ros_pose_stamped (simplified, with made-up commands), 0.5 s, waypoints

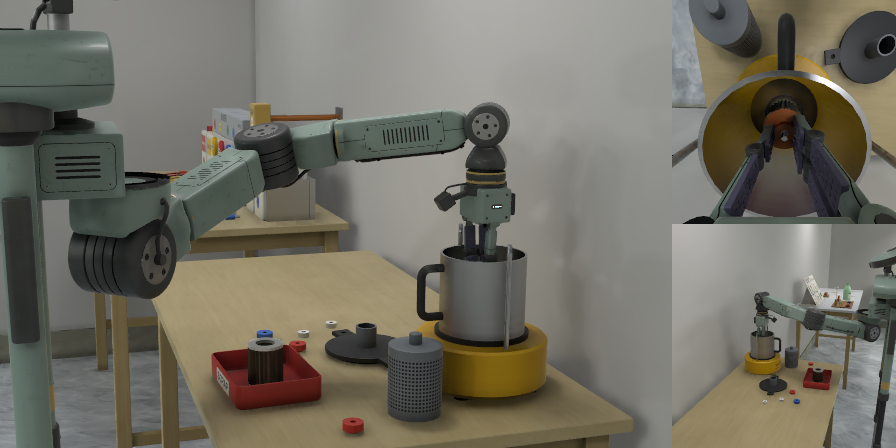R 803 100 183, 0 0 -100, -3 100 0, 22. Base. Camera 153 -1314 557, 27 95 -19, 96 -27 0
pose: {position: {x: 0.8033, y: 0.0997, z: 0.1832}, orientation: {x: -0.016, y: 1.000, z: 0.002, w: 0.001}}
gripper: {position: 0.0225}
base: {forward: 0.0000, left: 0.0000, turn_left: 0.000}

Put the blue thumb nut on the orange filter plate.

pose: {position: {x: 0.8033, y: 0.0997, z: 0.1833}, orientation: {x: -0.012, y: 1.000, z: 0.002, w: 0.001}}
gripper: {position: 0.0387}
base: {forward: -0.0001, left: 0.0000, turn_left: 0.000}
